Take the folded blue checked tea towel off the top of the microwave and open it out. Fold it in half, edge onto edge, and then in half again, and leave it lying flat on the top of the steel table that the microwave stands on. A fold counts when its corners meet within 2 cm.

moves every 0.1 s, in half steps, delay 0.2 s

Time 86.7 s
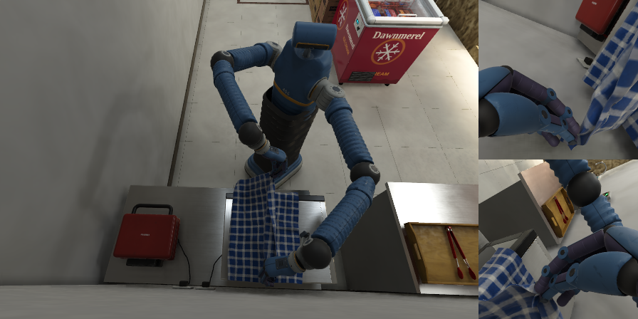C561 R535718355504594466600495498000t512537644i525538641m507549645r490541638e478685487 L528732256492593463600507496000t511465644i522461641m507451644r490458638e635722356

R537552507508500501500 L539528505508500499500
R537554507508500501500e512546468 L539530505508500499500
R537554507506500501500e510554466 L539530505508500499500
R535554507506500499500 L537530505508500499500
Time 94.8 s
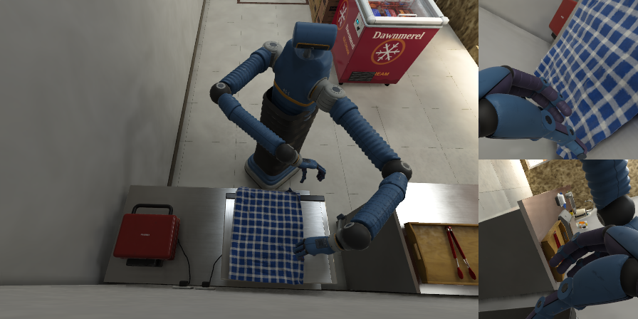C561 R589768369528588461596477516070t514499643i523584642m506583642r489585638e473724477 L568745278496597478600504497035t515484645i523433642m506433642r490433637e678732364

R484478504
R470462504
R458450504
R452448502
R446456491
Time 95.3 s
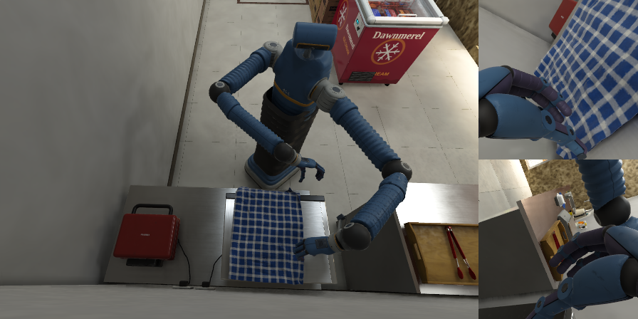C561 R586764369528588461596477516070t514499643i523584642m506583642r489585638e471722478 L568745278496597478600504497035t515484645i523433642m506433642r490433637e678732364

R443466480
R441480470
R443492463
R452506462
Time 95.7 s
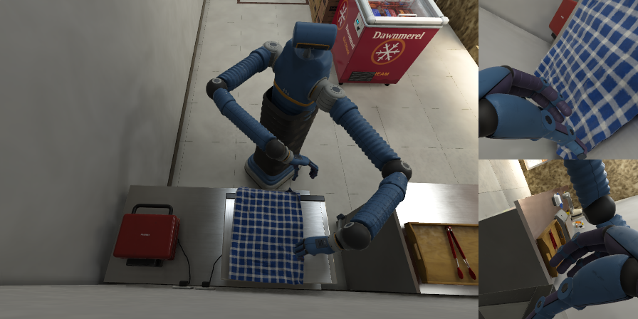C561 R575755367528588461596477516070t514499643i523584642m506583642r489585638e468720481 L568745278496597478600504497035t515484645i523433642m506433642r490433637e678733364

R463518465
R480526474
R496528486
R513520504
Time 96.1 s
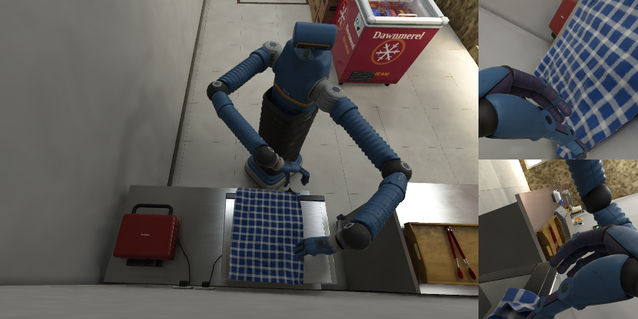C561 R564757358528588461596477517070t514499643i523584642m506583642r489585638e469725479 L568745277496597478600504497035t515484645i523433642m506433642r490433637e678733364

R523510517
R527506523
R528506525
R526508525
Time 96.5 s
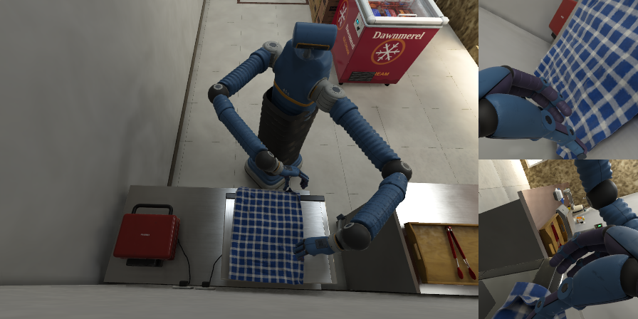C561 R566762357528588461596477516070t514499643i523584642m506583642r489585638e470727478 L568745278496597478600504497035t515484645i523433642m506433642r490433637e678733364

R525508523
R525512519
R526516511
R525522503
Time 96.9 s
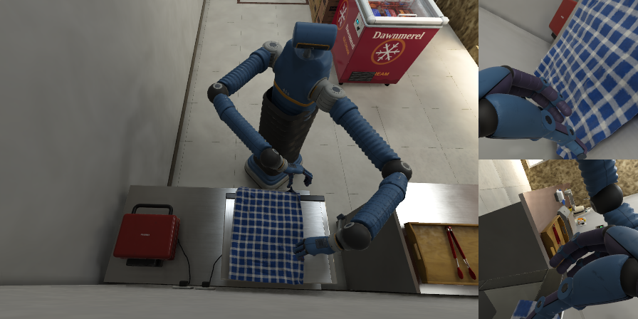C561 R572765361528588461596477516070t514499643i523584642m506583642r489585638e469727479 L568745278496597478600504497035t515484645i523433642m506433642r490433637e678733364

R522522495
R518520487
R518518485
R520516481
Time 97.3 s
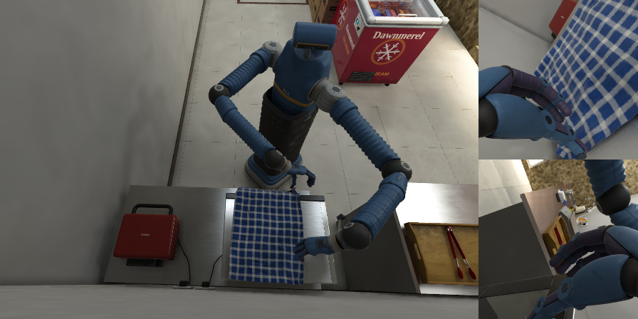C561 R576769362528588461596477516070t514499643i523584642m506583642r489585638e471729477 L568745278496597478600504497035t515484645i523433642m506433642r490433637e678733364

R522512481
R527510488
R528510496
R529506508
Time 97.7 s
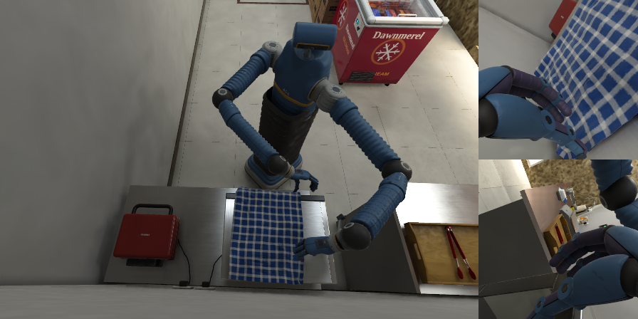C561 R580774357528588461596477516070t514499643i523584642m506583642r489585638e476731473 L568745278496597478600504497035t515484645i523433642m506433642r490433637e678733364

R527500519
R522494525
R518490532
R517488534e502506498
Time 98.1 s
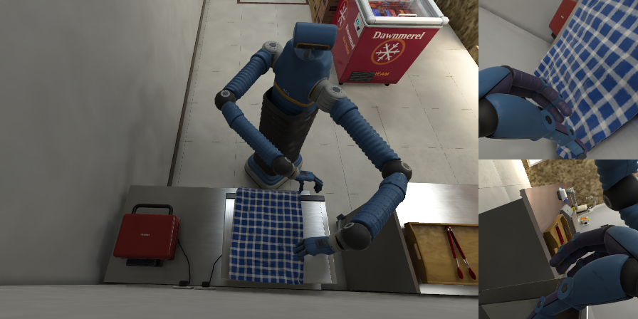C561 R587776357528588461596477516070t514499643i523584642m506583642r489585638e479731471 L568745278496597478600504497035t515484645i523433642m506433642r490433637e678732364

R514484532e500502500
R506474531502500502500
R498462533503500504500
R491448536503502506500
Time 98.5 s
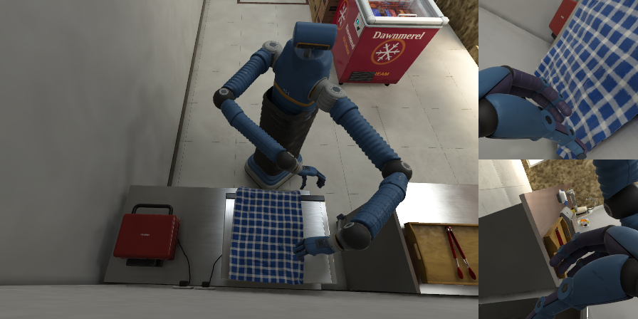C561 R590774363528588461596477516070t514499643i523584642m506583642r489585638e477729473 L568745278496597478600504497035t515484645i523433642m506433642r490433637e678732364

R488440542505504507500
R488440542505502507500
R489444538503502506500
R492454531503502504500
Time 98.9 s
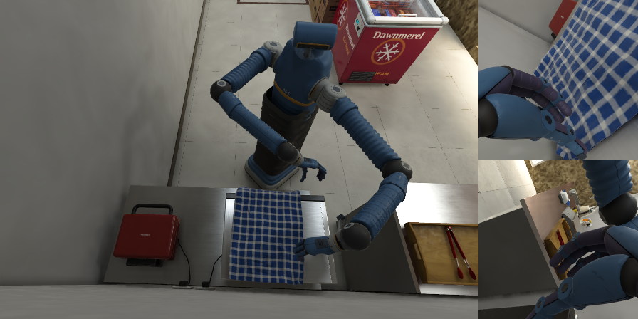C561 R589765370523590462597481514070t514499643i523584642m506583642r489585638e474718477 L568745278496597478600504497035t515484645i523433642m506433642r490433637e678732364

R493464525503502504500
R496480515
hold
R501496504
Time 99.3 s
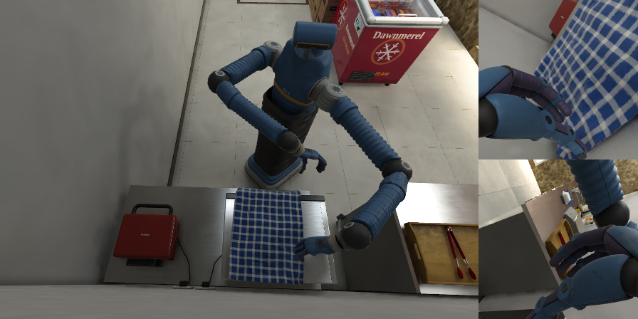C561 R586755377520591464598484512070t514499643i523584642m506583642r489585638e472708482 L568745278496597478600504497035t515484645i523433642m506433642r490433637e678732364

hold
R499494504500498502500 Lt500502500i500498500m500498500r500498500
R491488505499486510500 L499494510t500506499i500495500m500494499r500494500
R479482509497472521500 L498494512502500500500t500507499i500493500m500493500r500493500
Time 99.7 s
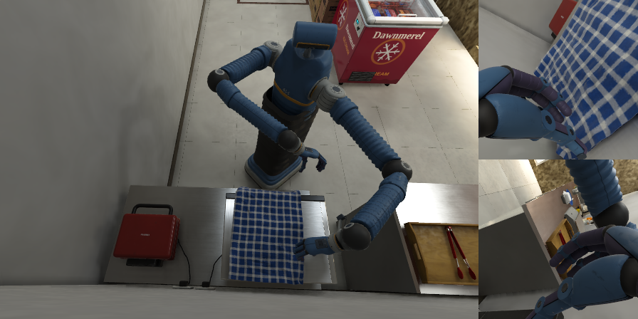C561 R586755377519591464598484512070t514499643i523584642m506583642r489585638e471707482 L568745277496597478600504497035t515484645i523433642m506433642r490433637e678732364

R467476512494460531500 L498496516
R457472514493450539500 L498498518502502500500
R451468513492438545500 L499498522504502497500
R445468513492432547500 L497498525504502497500
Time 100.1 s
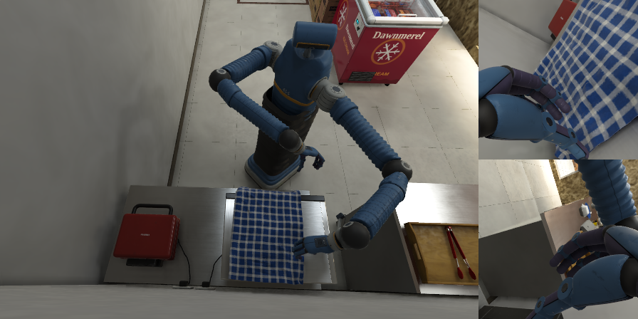C561 R582752378513593465595498530070t514499643i523584642m506583642r490585638e474705481 L567745279496598479600504497047t515489644i523427642m506427642r490426637e678732365

R439472508496428545500 L498498527504502499500
R436478505498424543500 L498498527506500499500
R436482501499424538500 L498498527506500499500
R433484497501424536500 L498500527504500499500
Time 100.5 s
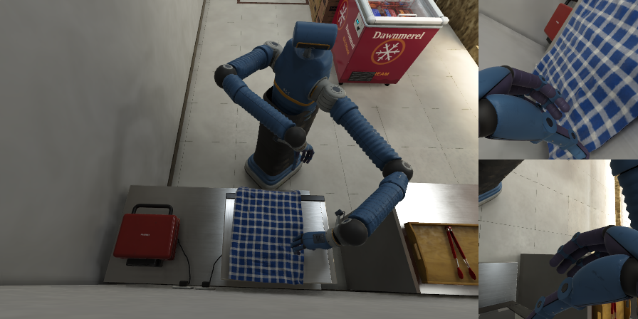C561 R569746380501593463565528570070t514499643i523584642m506583642r490585638e482696478 L567746284496598481600503495048t515490644i523426642m506426642r490426637e679733365

R432484493503422536500 L498500529504500499500
R434486491505422536500 L498500529506500499500
R437492484507422535500 L498500527506502499500
R438494478509420535500 L498502527
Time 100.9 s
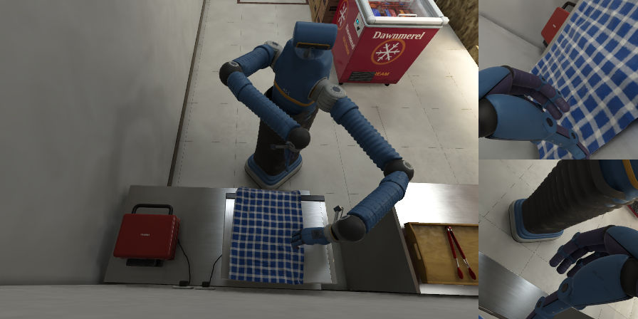C561 R555743378498593462508538592070t514499643i523584642m506583642r490585638e489691477 L566747289497599485600502495048t515490644i523426642m506426642r490426637e681733366

R438496474511420533500 L500504526504502499500
R438496474511422533500 L500504526506502497500
R437498470510422531500 L497504525
R439500464510420527500 L497504523504502499500
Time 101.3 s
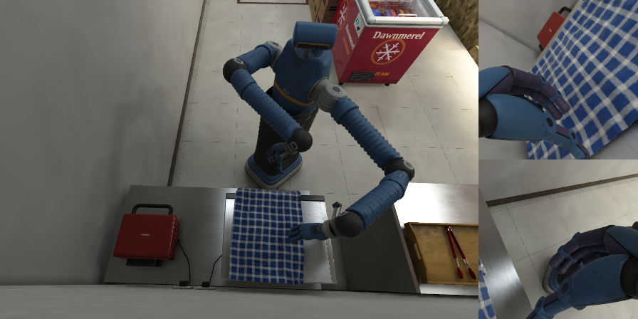C561 R541743374497594467447527580070t514499643i523584642m506583642r490585638e493686477 L566748294497599489600502494048t515490644i523426642m506426642r490426637e682734366

R439500456511418525500 L499504522504502501500
R441502450513418520500e485526494 L499504522506502501500
R444504443515416518500e474548489 L501506520506502501500
R443506439514416516500e468560488 L500508516505500503500
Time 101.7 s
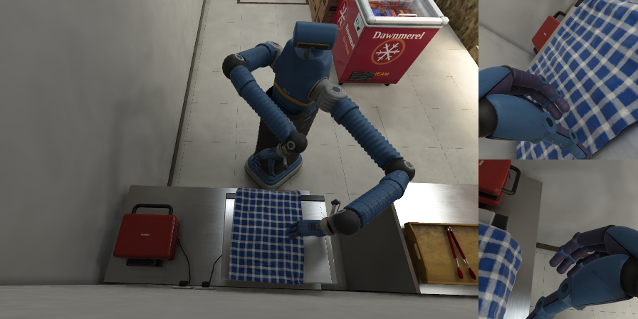C561 R528743366497596473407507537070t514499643i523584642m506583642r490585638e492683479 L566750299498600492600501493048t515490644i523426642m506426642r490426637e683734367

R445506439514416514500e464574485 L498506516505500503500
R449508438514416512500e468572486 L500506518504502501500
R453514436512416511500e478562487 L500508516504502501500
R455516433511416507500 L500508512505500503500
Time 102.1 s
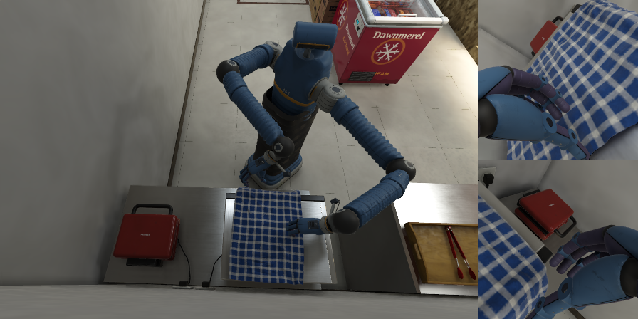C561 R517745353499599485403495477070t514499643i523584642m506583642r490585638e483693479 L565753302496600496600503493048t515490644i523426642m506426642r490426637e685735367

R458520431510414503500 L499508510
R460526431510416503500e516562468 L501512510503500504500
R465536436508424503500e529564462 L501516508503500504500
R475544447504436501500 L501518508503500504500
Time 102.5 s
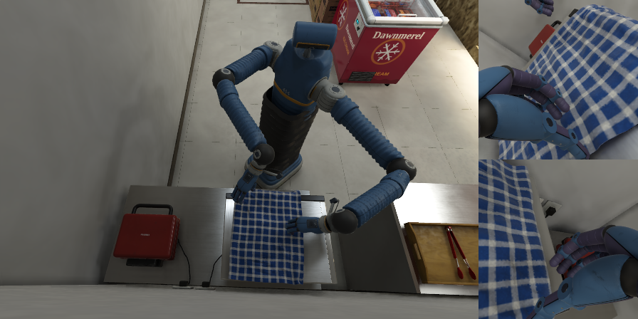C561 R507749339500600495435497424070t514499643i523584642m506583642r490585638e478704478 L565755304495600499600505492048t515490644i523426642m506426642r490426637e686736368

R483546464500454500500 L499516508
R489540479498470498500 L501514506
R495522493 L501504506
R498506500498496500500
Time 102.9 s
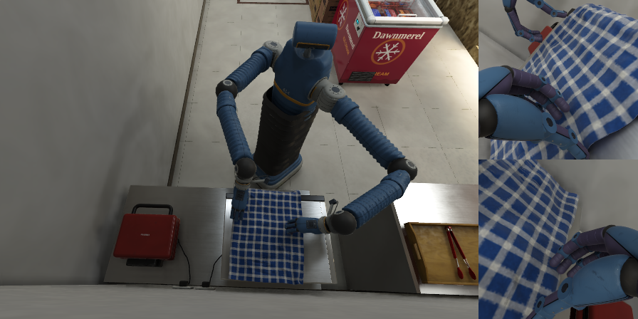C561 R501758327499600501477501403070t514499643i523584642m506583642r490585638e482716472 L565760305492600500599508492048t515490644i523426642m506426642r490426637e689737369

hold
hold
L500496502
hold
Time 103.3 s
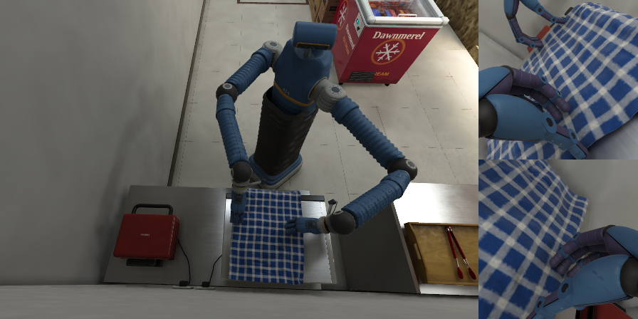C561 R500761325500600500483500401070t514499643i523584642m506583642r490585638e482720471 L565761306492600500599508492048t515490644i523426642m506426642r490426637e689737369

L498498502
L498498502
hold
hold
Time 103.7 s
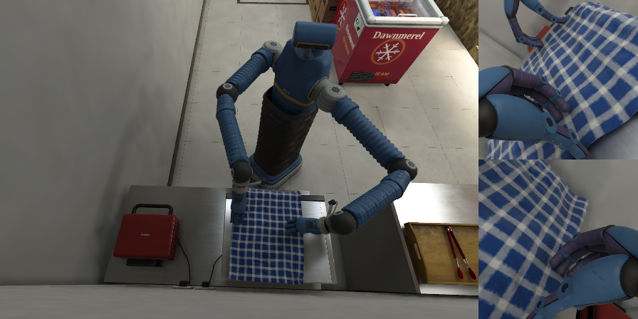C561 R500761325500600500483500401070t514499643i523584642m506583642r490585638e482720471 L565761305492600500599508492048t515490644i523426642m506426642r490426637e689737369

hold
L501500504
L501504504
L501506504
L501506504
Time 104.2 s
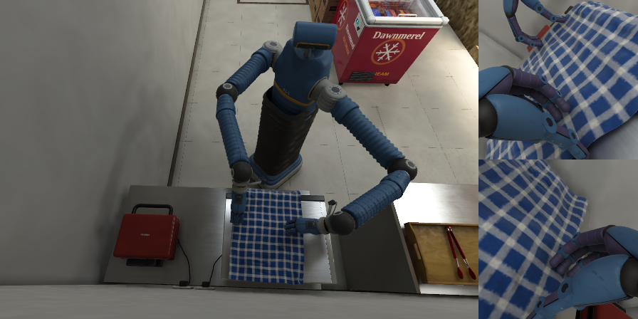C561 R500761325500600500483500401070t514499643i523584642m506583642r490585638e482720471 L565762305492600500599508492048t515490644i523426642m506426642r490426637e689737369

L501506504
L501506504
L501494504t500502500
hold
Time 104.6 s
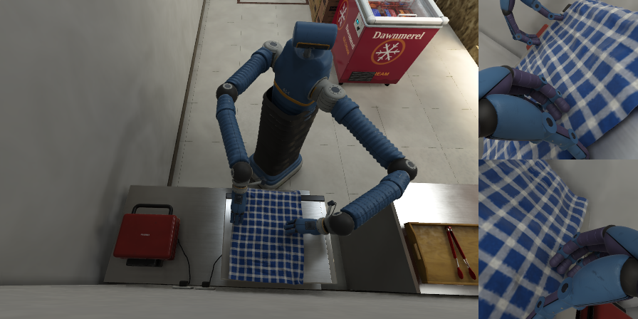C561 R500761325500600500483500401070t514499643i523584642m506583642r490585638e482720471 L565764305492600500599508492049t515490644i523426642m506426642r490426637e689738369

hold
hold
L501496504
hold
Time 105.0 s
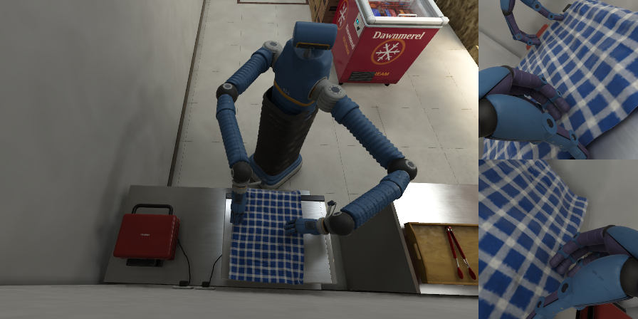C561 R500761325500600500483500401070t514499643i523584642m506583642r490585638e482720471 L565764305493600500599507492050t515491644i523426642m506426642r490426637e689738369

hold
L500498502
L500500502
L501500504
hold
L501500504
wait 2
L499500504500500498500
L499502504499500494500
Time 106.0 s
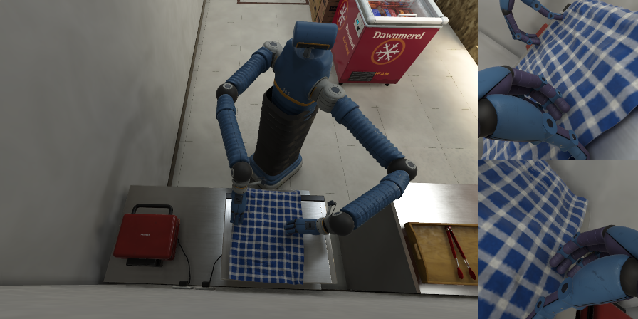C561 R500761325500600500483500401070t514499643i523584642m506583642r490585638e482720471 L565764305493600500599507492050t515491644i523426642m506426642r490426637e689738369

L496502503499500492500
L496502503499500490500
L497502505499500492500
hold
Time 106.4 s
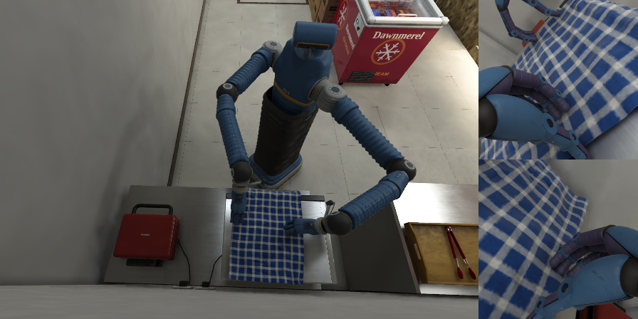C561 R500761325500600500483500401070t514499643i523584642m506583642r490585638e482720471 L565764305497600500600503492050t515491644i523426642m506426642r490426637e687738368

Lt500500499
hold
L501502504
Li500500501m500499500
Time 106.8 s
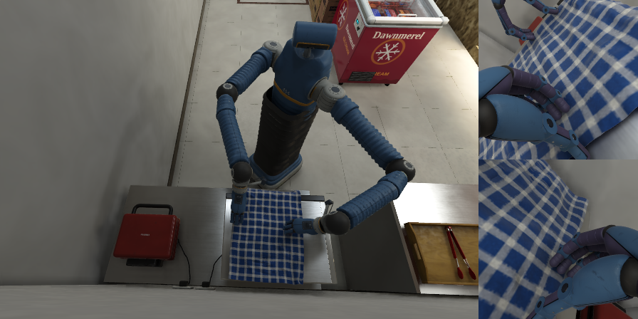C561 R500761325500600500483500401070t514499643i523584642m506583642r490585638e482720471 L565764305500600499600500492050t515492644i523426642m506427642r490426637e686737368

Lt499502499
Lt499497500i500502500m500503500r500503500
Lt500495500i500504500m500504500r500505500
Li500504500m500504500
L501500504t500495500i500504500m500504500r500505500
Lt500495500i500504500m500504500r500505500
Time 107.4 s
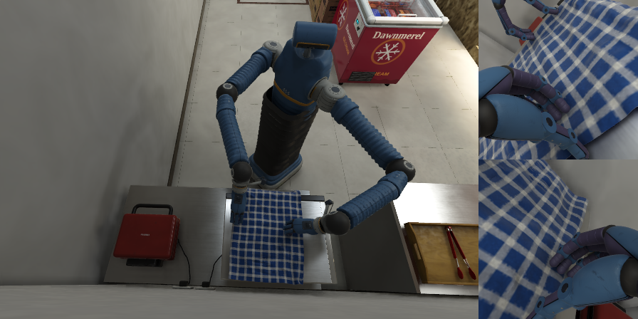C561 R500761325500600500483500401070t514499643i523584642m506583642r490585638e482720471 L565764305499600500600500492045t515488644i523428642m506428642r490428637e686737368

Lt500495500m500504500r500505500
L501502504t500495500i500504500m500504500r500505500
Lt500495500i500503501m500504501r500505500
Lt500495500i500503501m500504501r500505500
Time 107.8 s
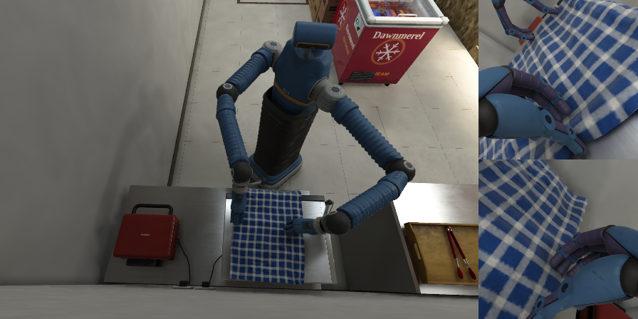C561 R500761325500600500483500401070t514499643i523584642m506583642r490585638e482720471 L565764305500600500600500492036t515483644i523432642m506432642r490434637e686737368

Lt500495500i500503501m500505500r500505500
Lt500495500i500504500m500505500r500505500
L500502502t500495500i500504500m500505500r500505500
Lt500495500i500504500m500505500r500505500
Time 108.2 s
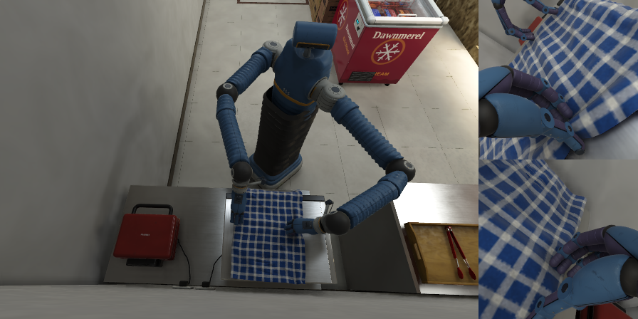C561 R500761325500600500483500401070t514499643i523584642m506583642r490585638e482720471 L565764305500600499600500492026t515478644i523437642m506438642r490441637e686737368

Lt500495500i500504501m500505500r500505500
L501500504t500495500i500504501m500505500r500505500
Lt500495500i500504501m500505500r500505500
Lt500495500i500505500m500505500r500505500
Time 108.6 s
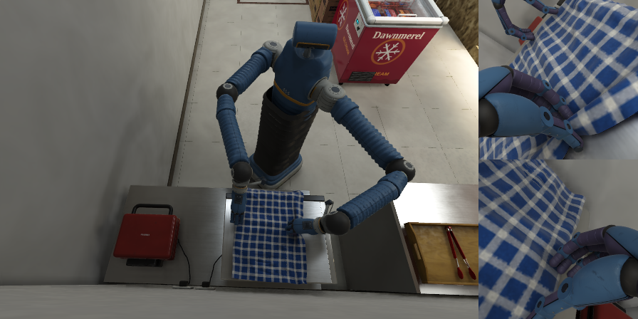C561 R500761325500600500483500401070t514499643i523584642m506583642r490585638e482720471 L565764305500600500600500492017t515475644i523442642m506444642r490447638e686737368

L501502504i500501500m500505500r500505500
Lt501500500m500506500r500505500
Lm500506499r500505500
Lt501493500i500504498m500502498r500499500
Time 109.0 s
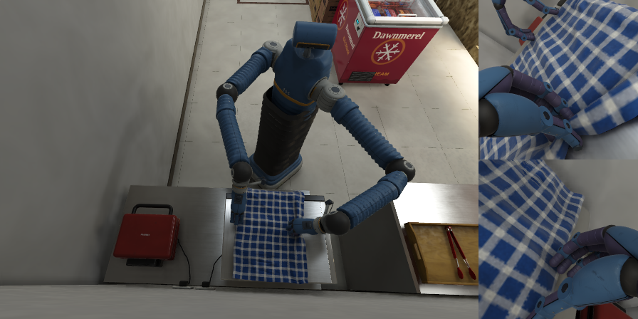C561 R500761325500600500483500401070t514499643i523584642m506583642r490585638e482720471 L565764305500600500600500492012t514474644i523445643m506448643r490453638e686737368

Lt501479499i499510496m500504497
L501500504t502467496i498516493m499507495
Lt502464495i497516493m499509496
L499500504t503466495i497517493m499510496r500501500
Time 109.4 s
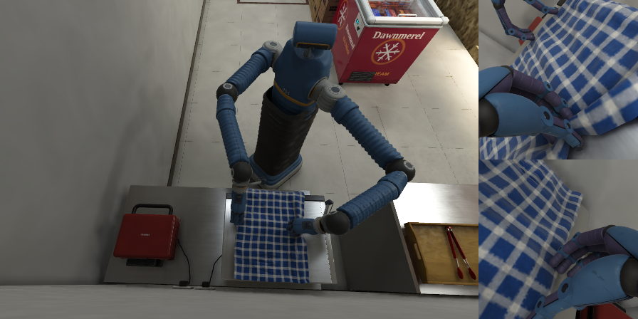C561 R500761325500600500483500401070t514499643i523584642m506583642r490585638e482720471 L565764305500600499600500492010t515474644i523447641m506450642r490454638e686737368

Lt503467494i496517493m500512495r500502499
hold
L498502502i496517493r500502500
Lm500513495r500502500
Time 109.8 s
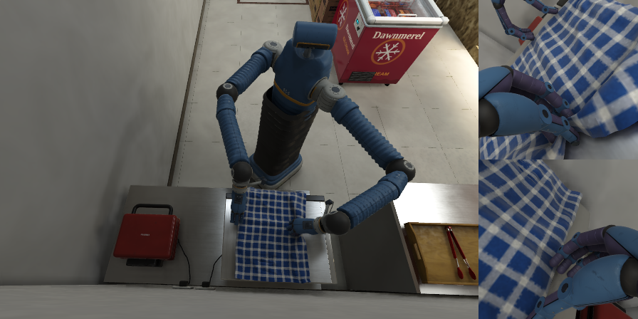C561 R500761325500600500483500401070t514499643i523584642m506583642r490585638e482720471 L565764305500600499600500492003t514467644i523449641m506449642r490454638e686737368

Lt503467495r500502500
L501502504t503466494i496517492
Lm499514494r500502500
hold
L501502504
hold
L501500504
hold
L501502504
Li497518492
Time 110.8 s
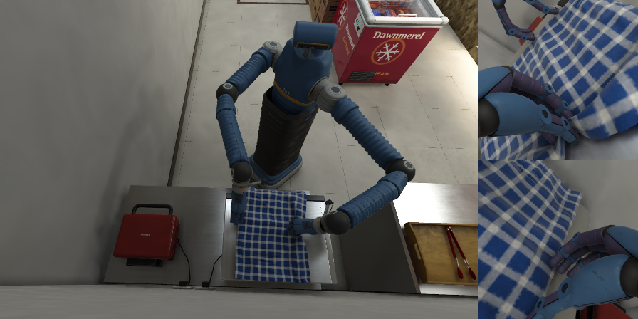C561 R500761325500600500483500401070t514499643i523584642m506583642r490585638e482720471 L565764305500600499600500492002t513467644i523449642m507450643r490456638e686737368

hold
hold
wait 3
L501488504
L499474504
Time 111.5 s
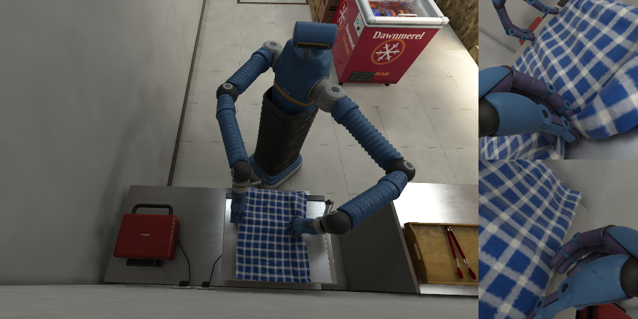C561 R500761325500600500483500401070t514499643i523584642m506583642r490585638e482720471 L565764305500600499600500492002t513467644i525451642m507450643r490457638e686737368

L499468504t505466493m499515493r500502499
L501468504i494517492m498516492
L501478504i494518492m498517492
Lt505467493
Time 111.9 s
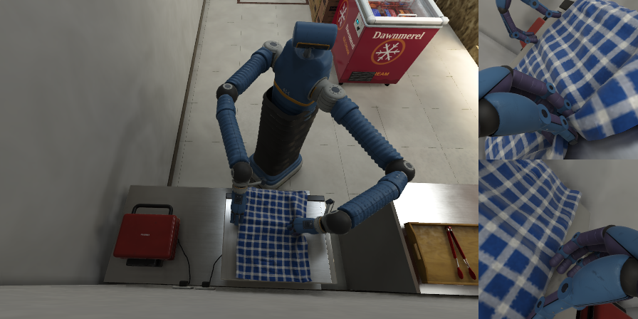C561 R500761325500600500483500401070t514499643i523584642m506583642r490585638e482720471 L565761305500600499600500492000t512465644i525451642m507448645r489456638e685737367

Li495519491
Lm500517491
Lt506466493i495519491m500518491
hold
L501494506i494519491
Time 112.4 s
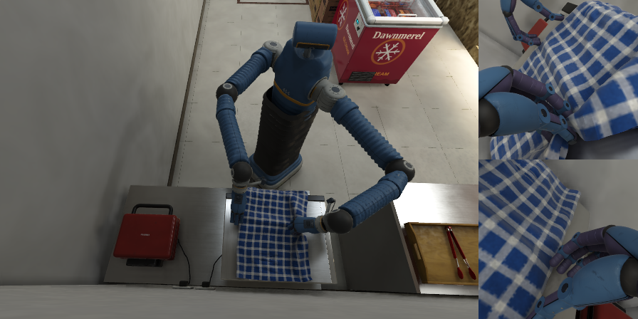C561 R500761325500600500483500401070t514499643i523584642m506583642r490585638e482720471 L565758305500600499600500492000t511464643i524451643m505449645r489457638e685736367

Lt506465493m499519491
hold
Li495519491
Lt507466493
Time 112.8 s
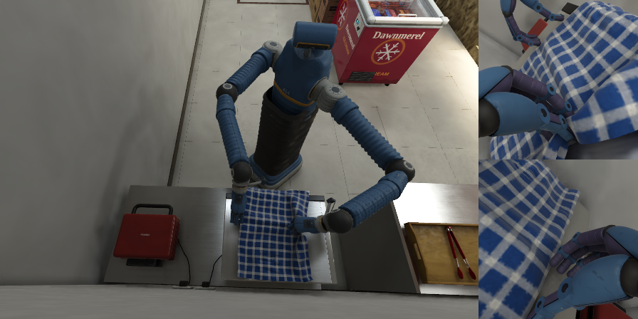C561 R500761325500600500483500401070t514499643i523584642m506583642r490585638e482720471 L565758305500600499600500492000t511463643i524453643m505449646r489457638e685736367

hold
hold
hold
hold
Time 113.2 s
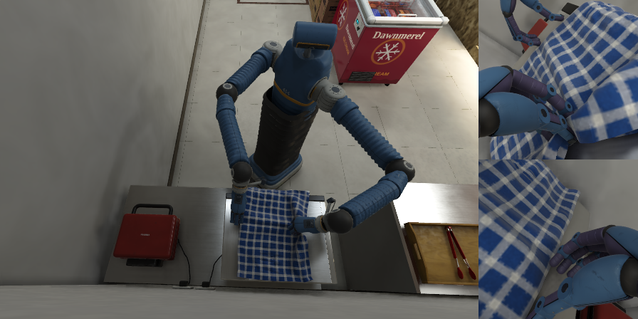C561 R500761325500600500483500401070t514499643i523584642m506583642r490585638e482720471 L565758305500600499600500492000t511463644i525453643m503450646r489457638e685736367

hold
R520488499502500500500
R537482493
R541496490502500500500
R527512494
R514514498
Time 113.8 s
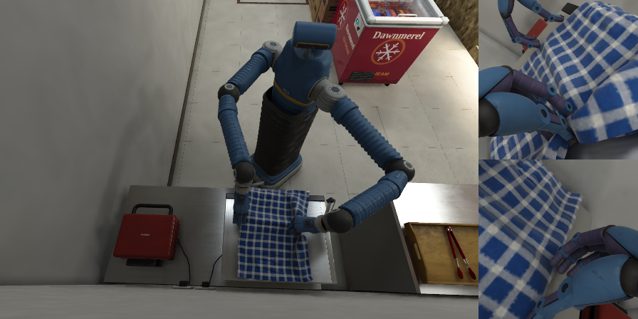C561 R504760324500600501483501401070t514499643i523584642m506583642r490585638e486719469 L565758305500600499600500492000t511463644i525454643m503450646r489457638e685736367

hold
hold
hold
hold
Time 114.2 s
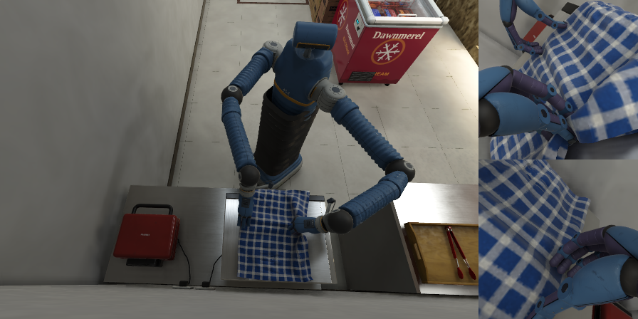C561 R508762322500600502483502401070t514499643i523584642m506583642r490585638e488720467 L565758305500600500600500492000t511463644i525454643m503450646r489457638e685736367

hold
hold
hold
R499500506
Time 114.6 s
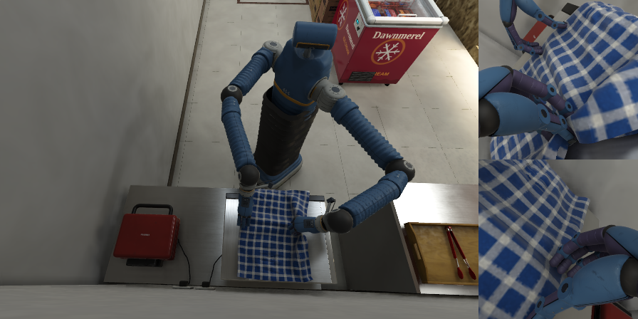C561 R508762323500600502483502401070t514499643i523584642m506583642r490585638e488720467 L565758305500600499600500492000t511463644i525454643m503450646r489457638e685736367

R499504506
R501506506
R501506504
R501508504
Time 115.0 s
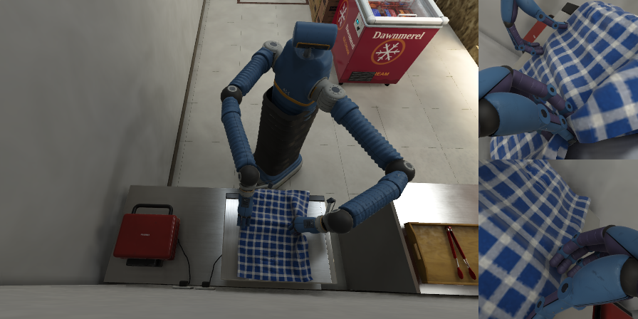C561 R508763323500600502483502401070t514499643i523584642m506583642r490585638e488720468 L565758305500600499600500492000t511463644i525454643m503450646r489457638e685736367

R501496506m500501500
Ri501501500
Rt501500499
hold
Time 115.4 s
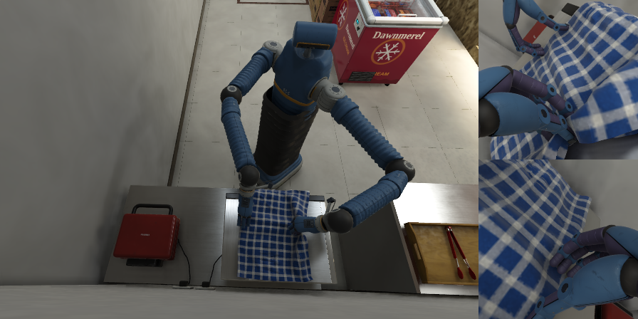C561 R508764323500600501483501401070t514499643i523584642m506584642r490585638e488721468 L565758305500600499600500492000t511463644i525454643m503450646r489457638e685736367

hold
hold
R501496510504500499500 L501494510
R500496518508500499500 L500496516
